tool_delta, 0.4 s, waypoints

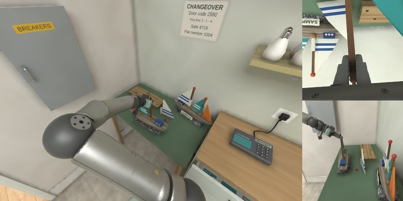R -1 537 608, 46 57 68, -83 0 56, 10. Head -19 41. Camera 1607, 0 66 75, 100 0 0

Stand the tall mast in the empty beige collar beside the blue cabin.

R508500505500500500490 E500500
